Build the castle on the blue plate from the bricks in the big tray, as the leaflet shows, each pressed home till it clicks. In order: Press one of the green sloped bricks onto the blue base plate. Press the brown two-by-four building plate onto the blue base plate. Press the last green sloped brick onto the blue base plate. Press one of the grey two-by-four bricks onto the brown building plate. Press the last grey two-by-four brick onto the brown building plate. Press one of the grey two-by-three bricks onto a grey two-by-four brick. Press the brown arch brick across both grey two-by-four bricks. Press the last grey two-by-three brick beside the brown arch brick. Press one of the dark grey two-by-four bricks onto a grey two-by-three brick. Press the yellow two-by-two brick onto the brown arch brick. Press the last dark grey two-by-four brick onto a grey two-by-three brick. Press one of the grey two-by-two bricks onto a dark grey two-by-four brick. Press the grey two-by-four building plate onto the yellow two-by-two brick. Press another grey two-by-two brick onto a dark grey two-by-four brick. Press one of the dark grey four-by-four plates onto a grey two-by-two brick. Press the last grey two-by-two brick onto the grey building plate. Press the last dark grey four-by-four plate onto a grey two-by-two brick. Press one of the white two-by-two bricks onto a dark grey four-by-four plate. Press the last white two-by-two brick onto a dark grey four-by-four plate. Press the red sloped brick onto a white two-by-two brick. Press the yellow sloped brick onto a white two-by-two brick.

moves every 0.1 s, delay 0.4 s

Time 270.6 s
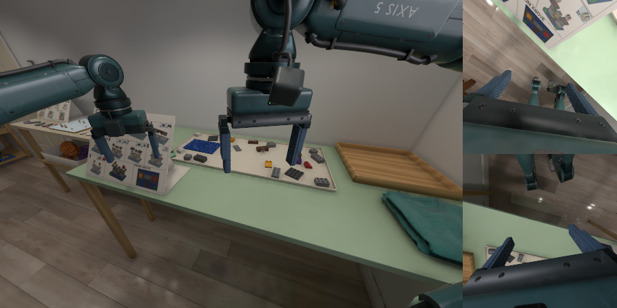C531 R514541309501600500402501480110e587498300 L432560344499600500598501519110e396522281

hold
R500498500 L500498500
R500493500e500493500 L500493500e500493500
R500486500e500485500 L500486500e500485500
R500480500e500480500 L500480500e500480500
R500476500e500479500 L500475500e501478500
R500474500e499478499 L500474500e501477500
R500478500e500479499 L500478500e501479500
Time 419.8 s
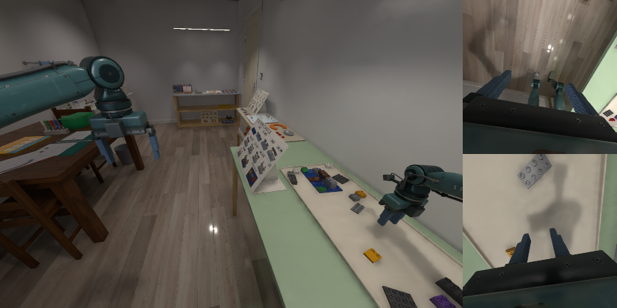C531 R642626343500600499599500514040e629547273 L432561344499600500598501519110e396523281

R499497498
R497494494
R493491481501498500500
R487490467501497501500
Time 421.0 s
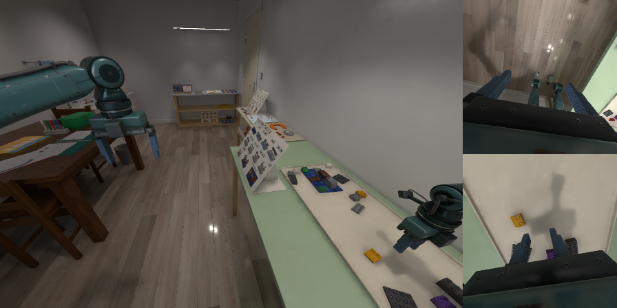C531 R631623313501600500598499522040e634544241 L432561344499600500598501519110e396523281

R481503450499496500500e485489458
R481503450500496501500e481489458
R482506452500497501500e479489460
R483508455500497500500e480482470
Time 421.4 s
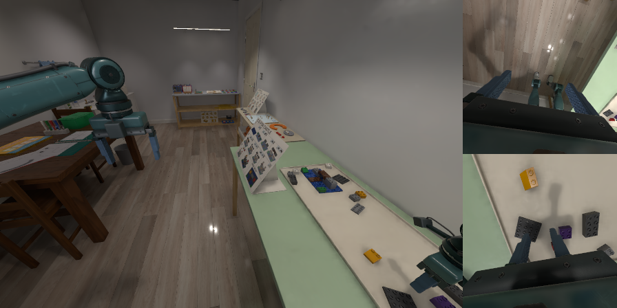C531 R624625293500600500597500526040e631543226 L432561344499600500598501519110e396523281

R487510466e487479485
R491512478499498500500e497482500
R496513490e504490509
R499510497e505496509
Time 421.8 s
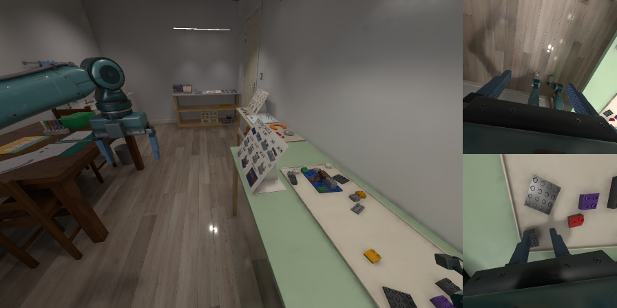C531 R616627271500600501595500531040e623537207 L432561344499600500598501519110e396523281

R500505499e504495508
R500502500e503495507
Re502496505
hold
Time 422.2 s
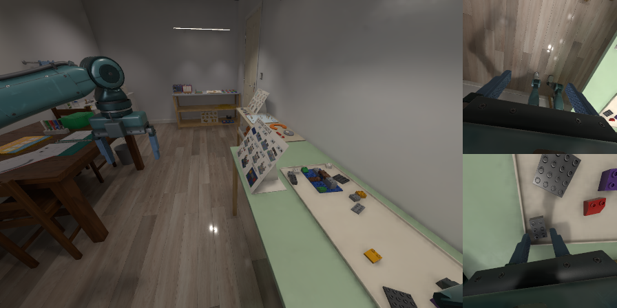C531 R612632263500600500594500534040e621530205 L432561344499600500598501519110e396523281

hold
hold
hold
hold
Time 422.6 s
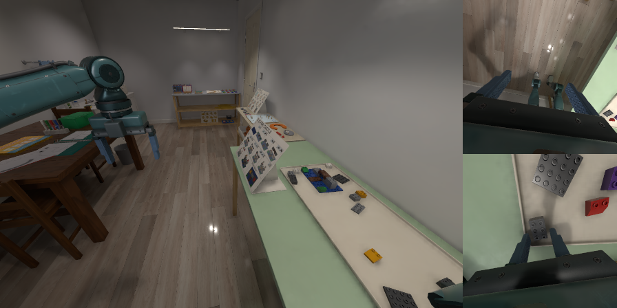C531 R612633263500600500594500533040e622528208 L432561344499600500598501519110e396523281

R500500501
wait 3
R499507502500501501500
R498512503
R498508502
R499501500
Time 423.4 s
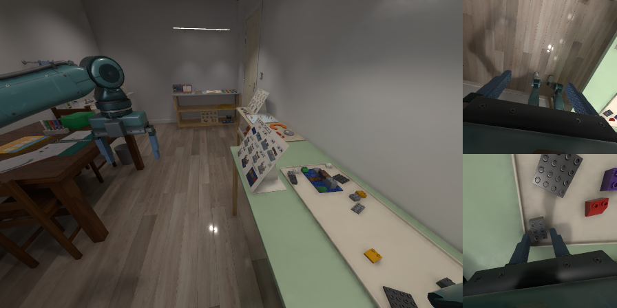C531 R612633263500600500594500533040e622528208 L432561344499600500598501519110e396523281

R500500499
R500502499
R500502500
hold
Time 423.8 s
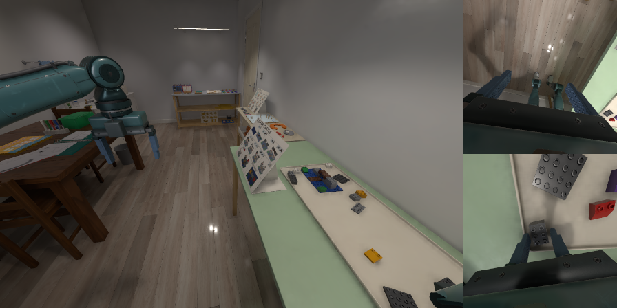C531 R612636264500600500595501533040e624530210 L432561344499600500598501519110e396523281

hold
R500500500500500500460
hold
hold
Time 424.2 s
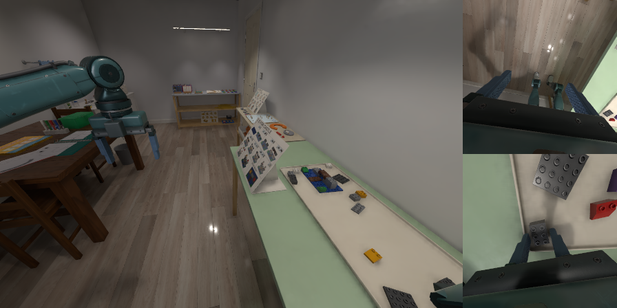C531 R612637264500600500595501533040e624530210 L432561344499600500598501519110e396523281

hold
R500499500
R500494500
R500489500
R500484500
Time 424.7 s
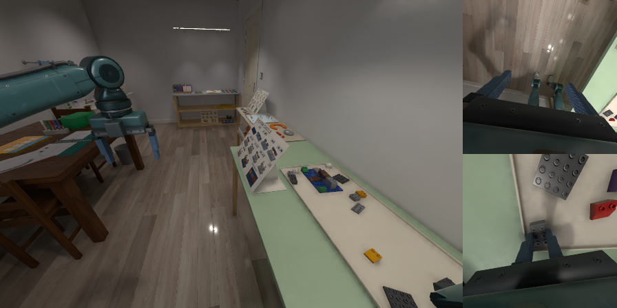C531 R612637264499600500595501533025e624530210 L432561344499600500598501519110e396523281

R500482500
R500489500
R500497500
hold
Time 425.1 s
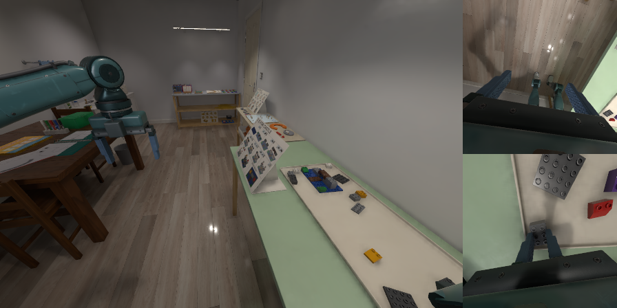C531 R612634264500600500595501533024e623529209 L432561344499600500598501519110e396523281

hold
B501500500
B505500500
B511500500
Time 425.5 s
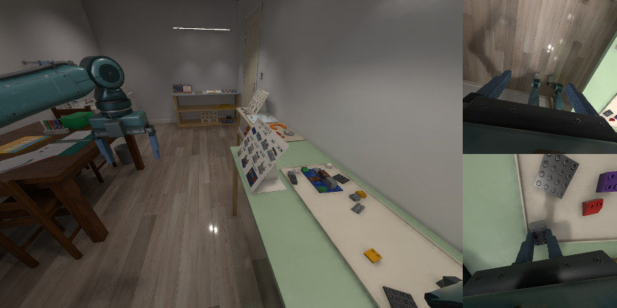C531 R612629264499600500595501533024e621526207 L432561344499600500598501519110e396523281

B519500500
B527500499
B534500499
B541500499
B547499499
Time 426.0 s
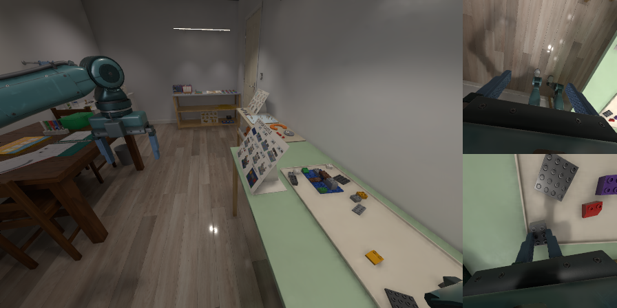C531 R612629264499600500595501533024e621526208 L432561345499600500598501519110e396523281

B553499499
B558500499
B561500499
B564500499
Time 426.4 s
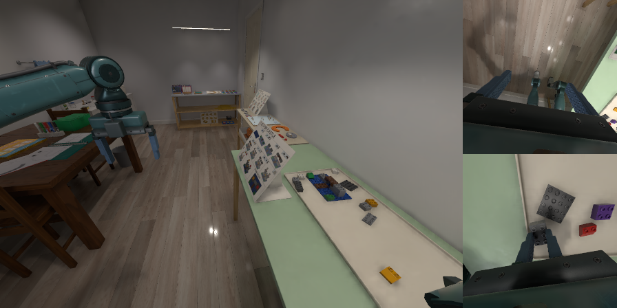C531 R612629264499600500595501533024e621526208 L432561345499600500598501519110e396523281

B566500499
B568499499
B569499499
B568500499
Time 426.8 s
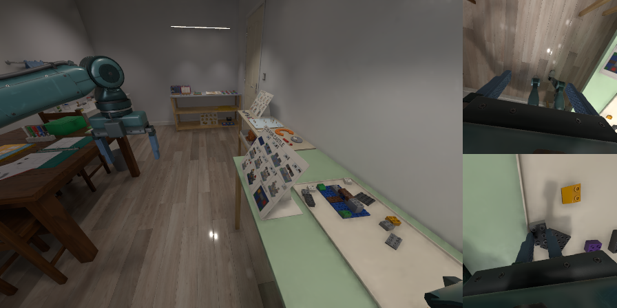C531 R612629264499600500595501533024e621526207 L432561344499600500598501519110e396523281

B567500499
B566500499
B563499499
B558499499
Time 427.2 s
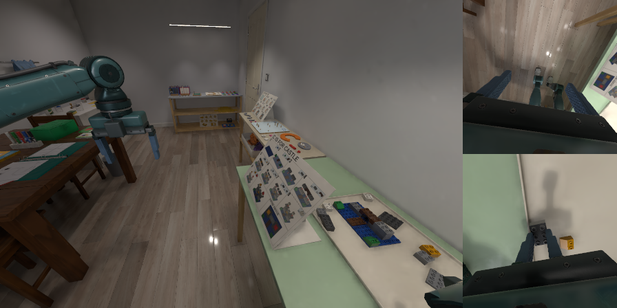C531 R612629264499600500595501533024e621526207 L432561344499600500598501519110e396523281

B553500499
B548500499
B544500499
B537500499
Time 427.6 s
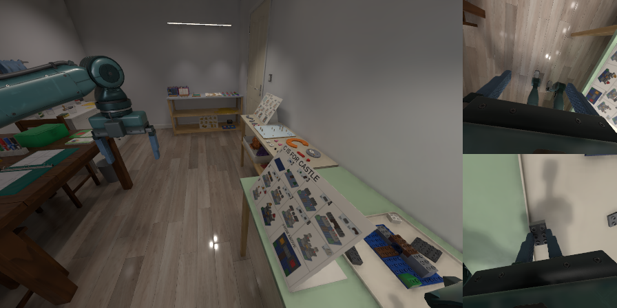C531 R612629264500600500595501533024e621526207 L432561344499600499598501519110e396523281

B530500499
B522500500
B514500500
B507500500
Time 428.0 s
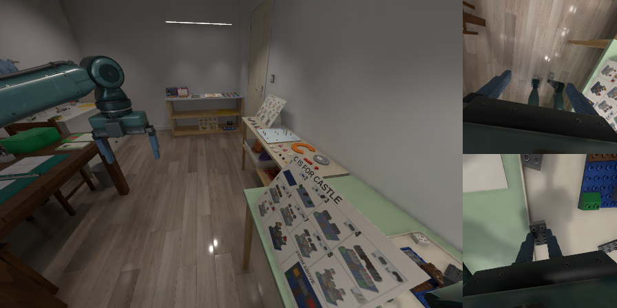C531 R612629264499600500595501533024e621526209 L432561344499600499598501519110e396523282

hold
hold
hold
hold
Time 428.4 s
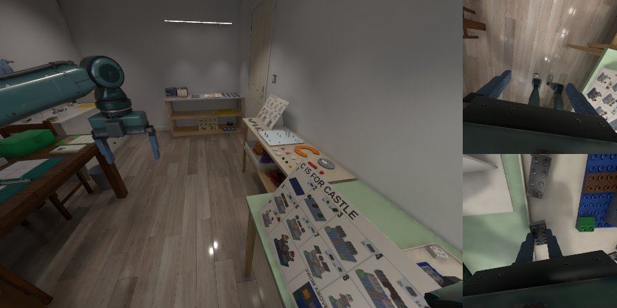C531 R612629264500600500595501533024e621526207 L432561344499600499598501519110e396523281

R501497501
R503492503
R508486511500502500500
R516482520500503499500
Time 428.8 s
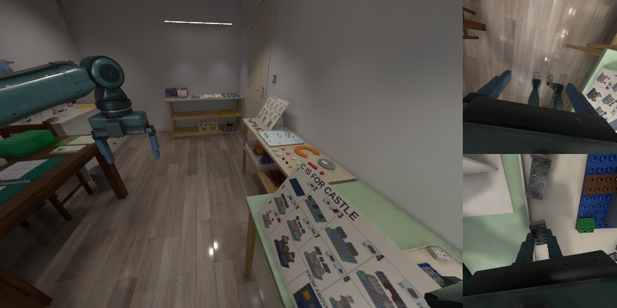C531 R612629264499600500595501533024e621526207 L432561344499600500598501519110e396523281

R524486530500503500500
R530492538500504500500e515513522
R532496541500505500500e517517528
R532498541500505499500e516514531
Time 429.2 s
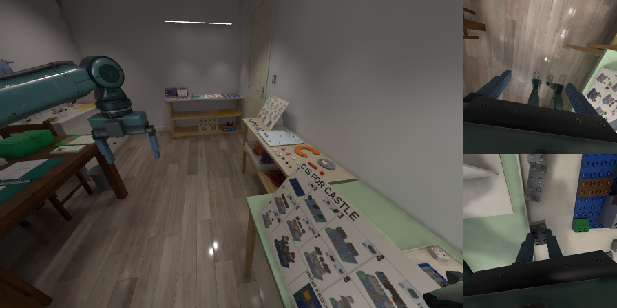C531 R615625267500600500595500531024e621524208 L432561344499600500598501519110e396523281

R533499541501505499500e514513533
R532499540501505499500e512515534
R531501539500504499500
R530503537500504500500
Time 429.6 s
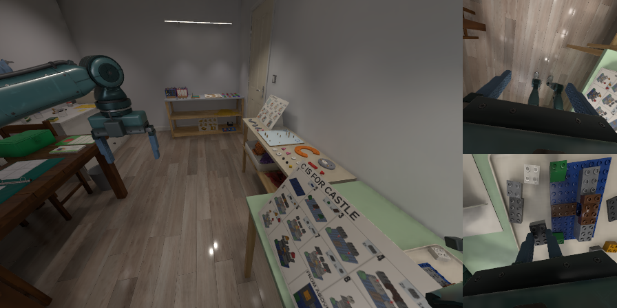C531 R626621282499600499597501525024e627529217 L432561344499600500598501519110e396523281

R523507528500503500500
R515511518500502499500
R507512507
R502509501
